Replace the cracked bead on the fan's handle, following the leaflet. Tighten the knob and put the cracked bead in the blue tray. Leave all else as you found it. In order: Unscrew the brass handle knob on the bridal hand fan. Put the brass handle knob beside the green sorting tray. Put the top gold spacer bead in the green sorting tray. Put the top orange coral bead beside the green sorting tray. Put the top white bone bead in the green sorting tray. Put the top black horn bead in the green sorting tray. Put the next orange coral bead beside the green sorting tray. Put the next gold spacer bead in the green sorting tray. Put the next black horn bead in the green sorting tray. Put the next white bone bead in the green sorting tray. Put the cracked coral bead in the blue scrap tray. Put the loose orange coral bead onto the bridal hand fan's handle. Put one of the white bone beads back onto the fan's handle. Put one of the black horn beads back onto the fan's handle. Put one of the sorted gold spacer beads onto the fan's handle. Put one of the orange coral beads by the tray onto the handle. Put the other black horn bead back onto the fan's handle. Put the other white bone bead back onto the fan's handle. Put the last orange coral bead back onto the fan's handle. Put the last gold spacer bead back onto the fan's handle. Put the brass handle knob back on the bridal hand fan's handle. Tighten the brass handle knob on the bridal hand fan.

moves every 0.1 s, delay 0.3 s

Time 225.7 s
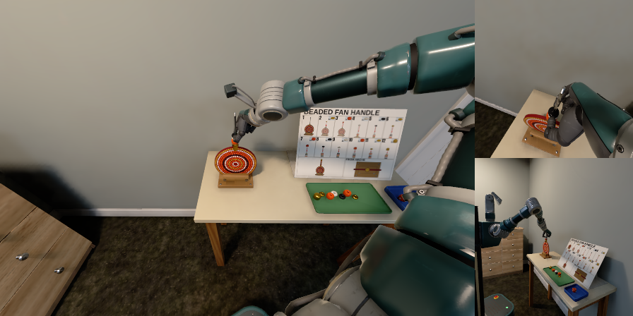C542 R498578367458591501503500600014t518526607i518565608m507544567r490542559l478541554e581504297 E475542

R541503493500506500500m500500505r500500503l500500502
R540510491500510500500e527514479
R543516489500513499500r500500502l500500502
R547521487500515499500r500500502
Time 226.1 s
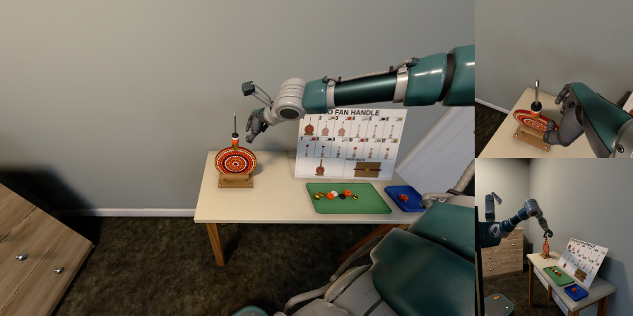C542 R512577366457590502506500600022t517521607i517573608m507544572r490542562l478541556e593510290 E475542

R549523486500515499500m500500501l500500501e524515472
R549523486500515500500r500499501l501499501e516505471
R549522486500515499500r500499501
R550523486499515499500
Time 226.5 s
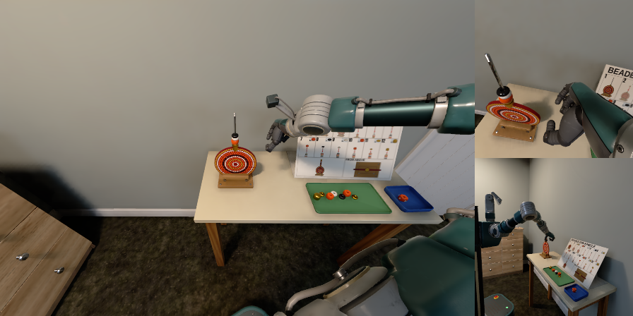C542 R531586362459590511526500597022t517521607i517573608m507544574r490542565l478541558e603517280 E475542

R550523487499515499500
R550523487500515499500l500499501
R550523487500515499500
R550523486500515499500
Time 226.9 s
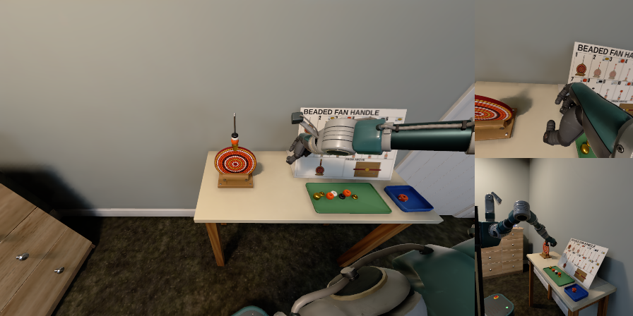C542 R551595357462590519545501589022t517521607i517573608m507544574r490541566l479540559e607516269 E475542

R550522487500515499500
R549522487500515500500
R549523487499515500500
R549523487499515499500e503504492
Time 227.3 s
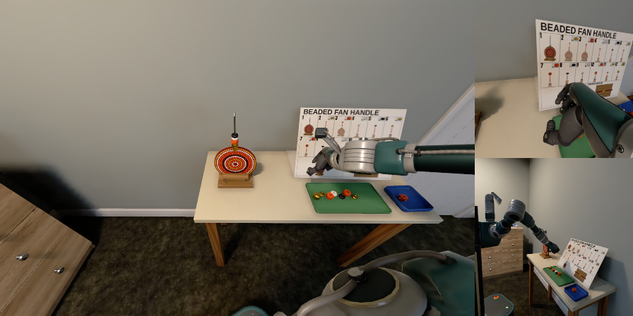C542 R572605353467590527563500578022t517521607i517573608m507544574r490541566l478539560e610517261 E475542

R549523488500515499500e504506494
R550522488500515499500
R549522488500515499500
R546523488499515499500
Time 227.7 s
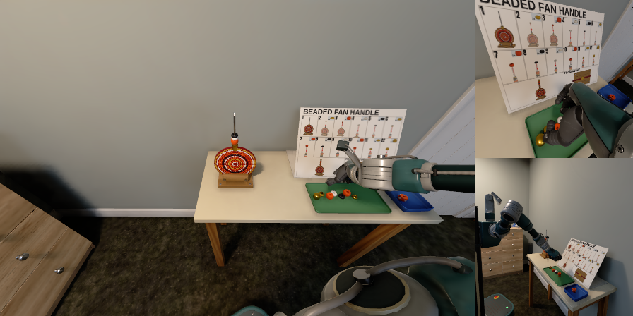C542 R593614348473591533578501563022t517521607i517573608m507544574r490541566l478539560e611519257 E475542

R536524491500512500500
R524524494500508500500
R512521496
R504516498
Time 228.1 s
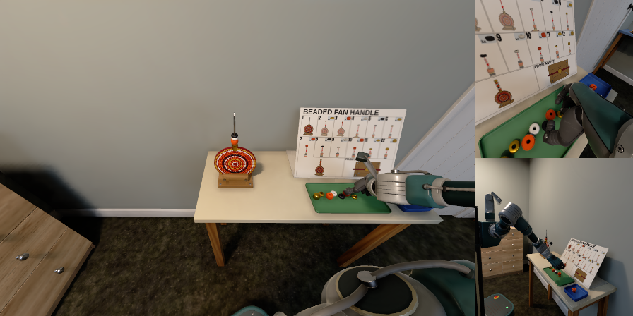C542 R612624344480591537589501546022t517521607i517573608m507544574r490541566l478539560e613524256 E475542

R500508499
hold
hold
hold
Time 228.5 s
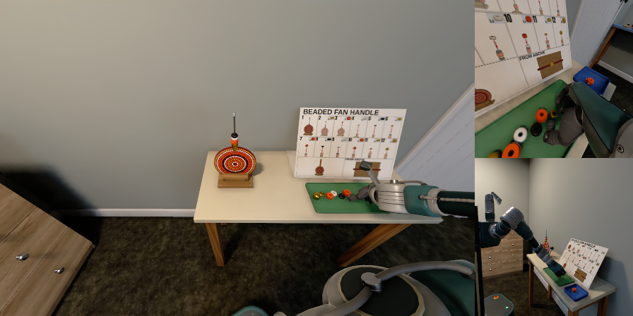C542 R615631343481591538590501544022t517521607i517573608m507544574r490541566l478539560e615528257 E475542

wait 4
R499500500
hold
hold
R500499500
R501501500
R503503500
R503507500
R504509500
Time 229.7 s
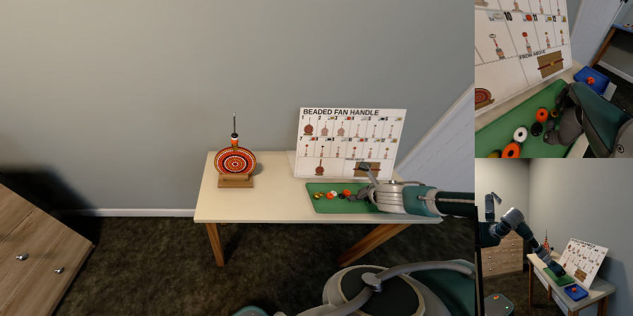C542 R615631343481591538590501544022t517521607i517573608m507544574r490541566l478539560e615529258 E475542

R503508499
R501506499
hold
hold
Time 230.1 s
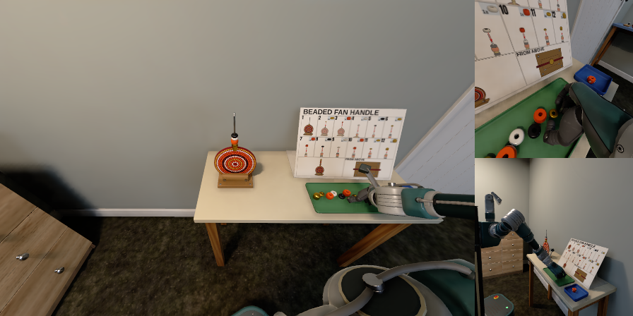C542 R617634343481591538590501544022t517521607i517573608m507544574r490541566l478539560e615531259 E475542

R499499500
hold
Rt500503500i500497500
R499500500500501500500t501505500i501495500
Ri501495500
R499499500500501500500i501495500
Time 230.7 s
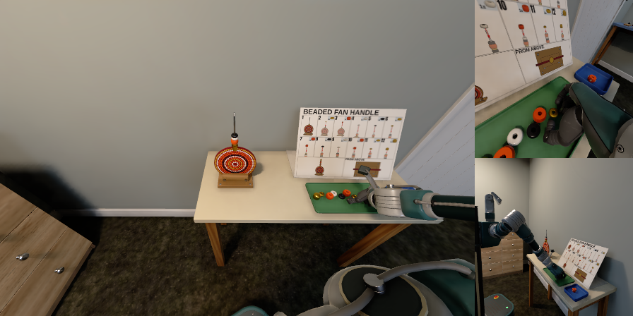C542 R617635343481591538590501544022t517522607i517572608m507544574r490541566l478539560e615531259 E475542

Rt500502500i500495500
R500499499i500495500
Rt500502500i500495500
Rt500503500i500495500
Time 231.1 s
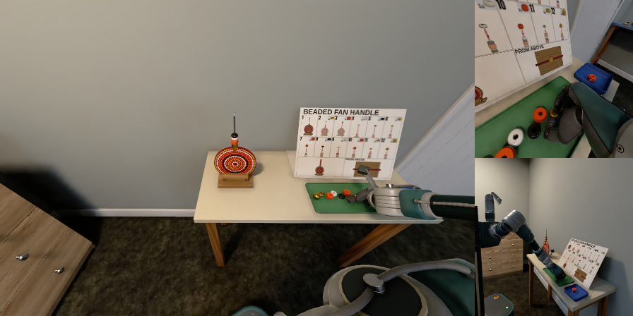C542 R617635343481591538590501543013t517526607i518565608m507544574r490541566l478539560e615531259 E475542

Rt500504500i501495500
hold
R499499500t500502498i500497498m500500499l501500499
R499494500t501504497i501496497m500500497r500500497l501500497
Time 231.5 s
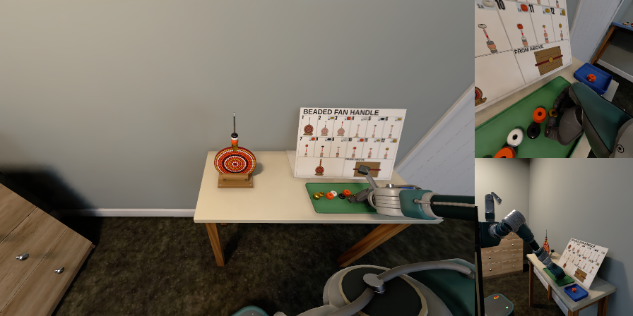C542 R617635343481591538591501542009t517528607i518561609m507544574r490541566l478539560e615531259 E475542

R498486500
R492476501500499499500t501505498i501494497m500500497r500500497l501500497
R484470503500496499500t500504498m500500497r500500497l501501497
R472466506500491500500
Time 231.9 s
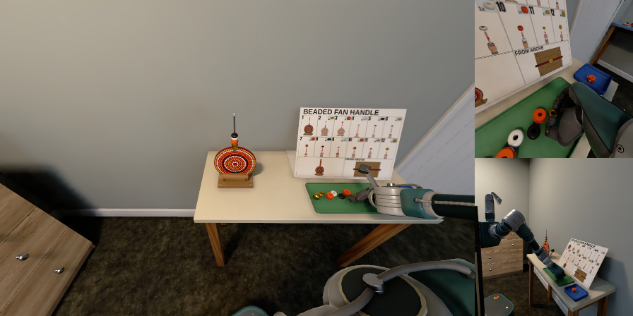C542 R617633343481591538591501542008t518530607i518561609m507544572r490540563l479539557e615530258 E475542

R461465508500487500500t500502498i501495498m500500497r500500497l500501498e491478498
R454465509500486500500m500500497r500501498
R452466510500486500500m500500498
R452465510500485501500r500501500
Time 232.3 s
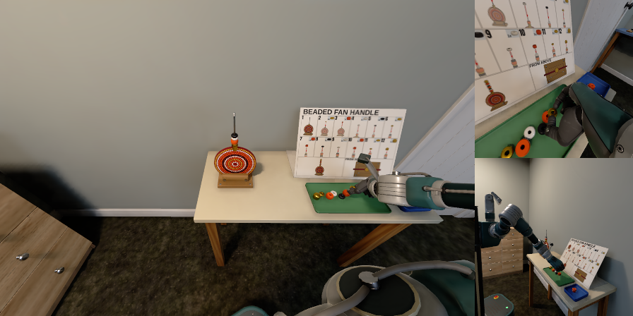C542 R607620345478591536585500552008t518530607i518561609m507544569r490540560l479540554e612522255 E475542

R453465510500485501500m500500501
R453465509501485501500i501494497
R453465509501486500500t500503498m500500499r500501499e483476507
R453465510500486500500i501493497l500501499e481473509
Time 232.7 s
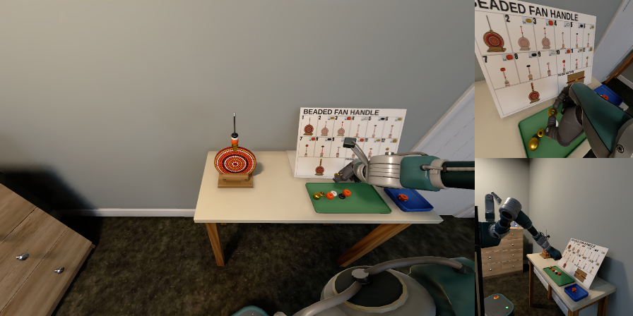C542 R587605349471591530573501568008t518530607i518561609m507544567r490541560l479540554e608513256 E475542

R453465510500485500500m500500498r499501498e477471511
R453465510500485501500l500501499e481478508
R453464510501486501500m500501499e491491506
R453464511501486501500e505508506
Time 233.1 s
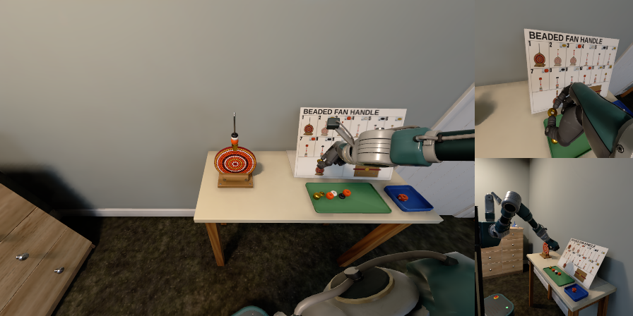C542 R568591353466591524558500581008t518530607i518561609m507544566r490542559l479541553e600502259 E475542

R454464510501486501500e509514510
R454465510500485501500e504509514
R453465510500485500500e497503519
R452465510500486500500
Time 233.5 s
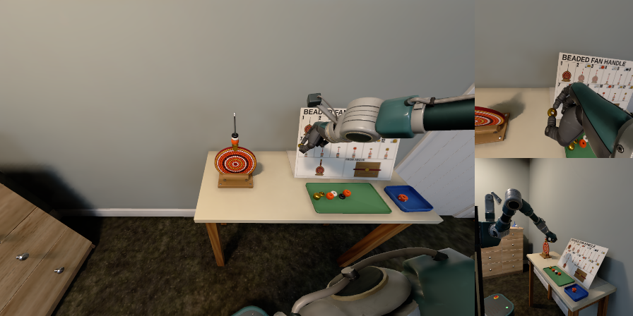C542 R549577357461591517541500591008t518530607i518561609m507545565r490542558l478541553e600502262 E475542

R453465510501486500500
R455466510501485501500
R456469509500485501500
R457475509500488501500
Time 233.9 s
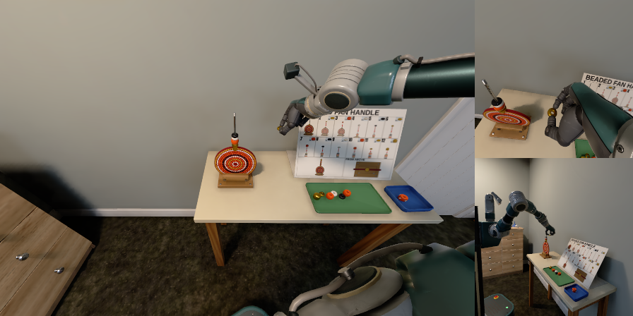C542 R530563361459591508521500598008t518530607i518561609m507545565r490542558l478541553e597502271 E475542

R456483508500492501500
R456492508501496500500
R458499507
R467503505e480496520
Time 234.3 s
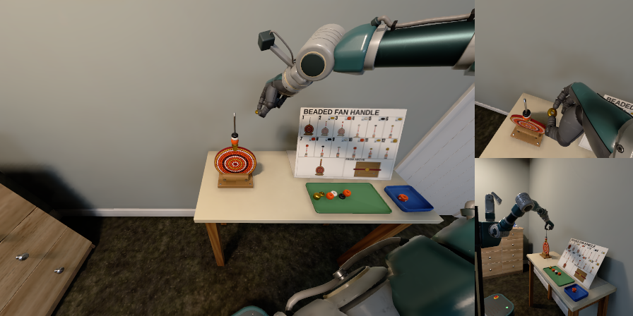C542 R512553365458591501504501600008t518530607i518561609m507545565r490542558l478541553e590500281 E475542

R478504503500500501500e493506518
R491502501i501494497e500508511
Rt499502498i501495497m500499501r500500501
R499499498m500499502r500499501l501499501
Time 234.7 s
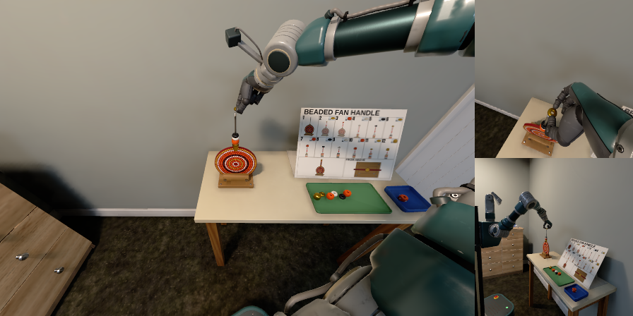C542 R498553367458591500502501600008t518530607i518561609m507545565r490542558l478541553e581497289 E475542

Rr500499502
Rm500500502l500499502
R500501498
R501503498
